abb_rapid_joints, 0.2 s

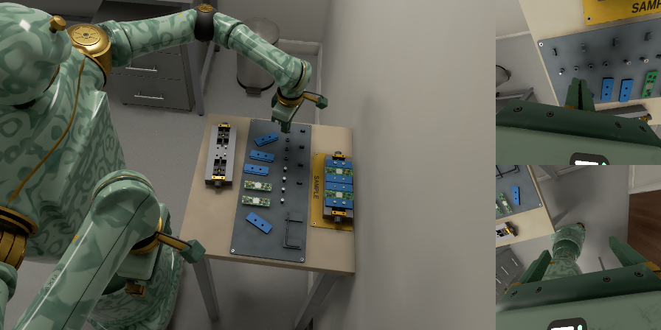R joints 136 54 -95 125 -99 120 -148, 348 -212 1155, 0 0 -100, 0 -100 0, 110. L joints 84 47 -79 86 115 -110 51, 547 303 921, 1 1 -100, -37 -93 -1, 3. Torso joints 307. Base. Camera 525 -419 1804, -6 55 -83, 99 13 1
T_ROB_R: MoveAbsJ [136.0,53.6,-95.5,125.2,-98.5,120.3,-148.4], vmax, fine, tool0;
T_ROB_R: g_MoveTo 110.0;
T_ROB_L: MoveAbsJ [84.2,47.4,-78.7,85.7,115.0,-109.7,50.9], vmax, fine, tool0;
T_ROB_L: g_MoveTo 3.4;
Set_torso [306.6];
Set_base [0.0,0.0,0.0];

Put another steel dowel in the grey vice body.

T_ROB_L: MoveAbsJ [85.1,52.3,-80.0,98.0,117.7,-110.4,58.9], vmax, fine, tool0;
T_ROB_L: g_MoveTo 0.4;
Set_base [-0.1,0.0,0.0];
